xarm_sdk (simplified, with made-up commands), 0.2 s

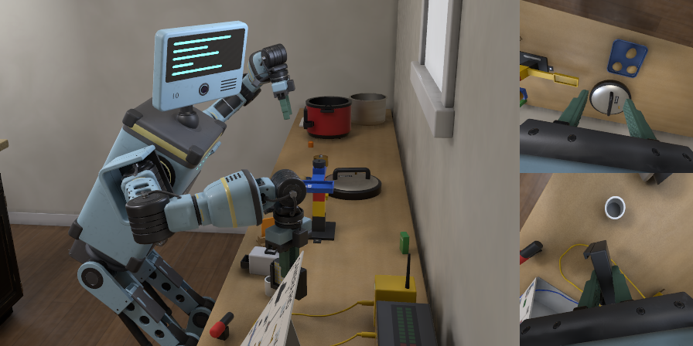R 498 -468 117, 0 0 -100, 56 83 0, 19. L 402 323 300, 21 -1 -98, -1 100 -1, 58. Base. Camera 650 -1683 792, -16 93 -33, 99 16 -3
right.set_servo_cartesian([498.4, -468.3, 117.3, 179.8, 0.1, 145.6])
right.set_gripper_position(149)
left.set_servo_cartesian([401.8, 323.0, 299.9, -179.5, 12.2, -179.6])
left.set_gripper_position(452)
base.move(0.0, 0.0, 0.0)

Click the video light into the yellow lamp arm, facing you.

right.set_servo_cartesian([475.6, -417.8, 142.3, 179.8, -0.4, 139.6])
right.set_gripper_position(71)
left.set_servo_cartesian([401.8, 322.9, 300.1, -179.5, 12.3, -179.6])
base.move(0.1, -0.1, 0.0)
